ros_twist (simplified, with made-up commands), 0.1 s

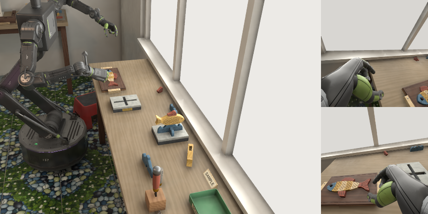R 451 -245 122, 0 72 -69, 100 0 0, 16, tips 15 25 124, 15 69 125, 6 43 74, -10 40 66, -22 39 59. L 452 306 189, 19 -71 -68, -97 -25 0, 34, tips 15 -13 125, 15 -81 125, 6 -43 74, -10 -40 66, -21 -39 59. Base. Camera 740 -2135 1105, 4 84 -54, 100 -2 4

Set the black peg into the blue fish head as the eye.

right_twist: {linear: {x: -0.005, y: -0.162, z: 0.035}, angular: {x: 0.01, y: 0.00, z: -0.63}}
right_gripper: {position: 0.016}
right_thumb: {thumb_x: 0.000, thumb_y: 0.000, thumb_z: 0.000}
right_index: {index_x: 0.000, index_y: 0.000, index_z: 0.000}
right_middle: {middle_x: 0.000, middle_y: 0.000, middle_z: 0.000}
right_ring: {ring_x: 0.000, ring_y: 0.000, ring_z: 0.000}
right_little: {little_x: 0.000, little_y: 0.000, little_z: 0.000}
left_twist: {linear: {x: -0.004, y: -0.002, z: 0.002}, angular: {x: 0.00, y: 0.00, z: 0.00}}
left_gripper: {position: 0.034}
left_thumb: {thumb_x: 0.000, thumb_y: 0.000, thumb_z: 0.000}
left_index: {index_x: 0.000, index_y: 0.000, index_z: 0.000}
left_middle: {middle_x: 0.000, middle_y: 0.000, middle_z: 0.000}
left_ring: {ring_x: 0.000, ring_y: 0.000, ring_z: 0.000}
left_little: {little_x: 0.000, little_y: 0.000, little_z: 0.000}
cmd_vel: {linear: {x: 0.000, y: 0.000}, angular: {z: 0.00}}
